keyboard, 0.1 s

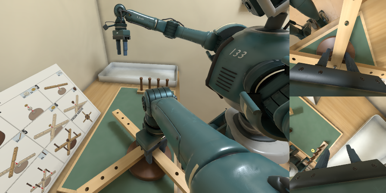R -138 244 800, -3 98 -20, -67 13 73, 54. L 27 394 248, 0 100 1, -78 0 -63, 46. Base. Camera 474, -1 57 82, 100 2 0

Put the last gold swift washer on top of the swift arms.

L> r2
